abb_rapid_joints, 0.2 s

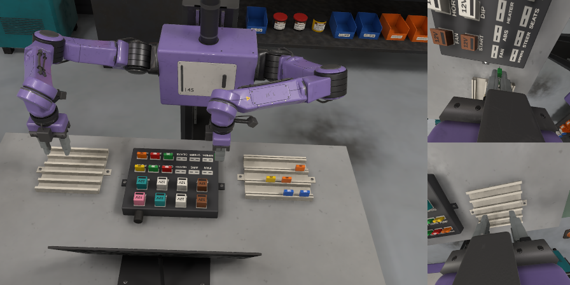R joints 140 68 56 92 -26 -129 66, 481 -414 147, 0 0 -100, 2 -100 0, 46. L joints 119 29 80 103 -29 -109 18, 435 55 107, -1 1 -100, -100 -2 1, 8. Torso joints 626. Base. Camera 1230 15 1030, -68 2 -74, -3 100 5
T_ROB_R: MoveAbsJ [140.4,67.6,55.9,92.3,-25.8,-128.8,66.4], vmax, fine, tool0;
T_ROB_R: g_MoveTo 45.8;
T_ROB_L: MoveAbsJ [119.3,29.1,80.0,103.2,-28.9,-109.1,17.8], vmax, fine, tool0;
T_ROB_L: g_MoveTo 7.8;
Set_torso [626.2];
Set_base [0.0,0.0,0.0];

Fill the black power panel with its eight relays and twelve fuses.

T_ROB_R: MoveAbsJ [140.4,67.6,55.9,92.3,-25.8,-128.7,66.3], vmax, fine, tool0;
T_ROB_L: MoveAbsJ [117.7,17.2,80.9,93.3,-29.5,-107.3,18.9], vmax, fine, tool0;
T_ROB_L: g_MoveTo 0.0;
Set_base [0.3,0.0,0.0];
